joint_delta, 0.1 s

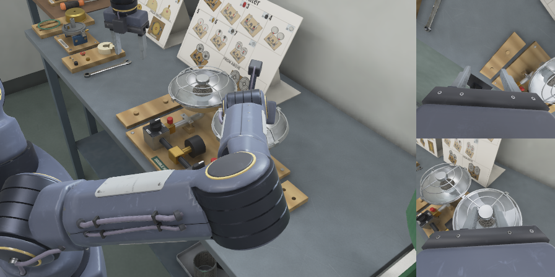R joints 42 53 61 105 100 -21 11, 583 -91 159, 56 55 -61, 71 -71 1, 34. L joints 31 30 32 90 -39 69 -133, 488 318 164, 0 1 -100, 55 -83 -1, 68. Torso joints 569. Base. Camera 39 -691 765, 44 62 -65, 81 -58 -1

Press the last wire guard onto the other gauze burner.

R498504489502486509509466 B500500500
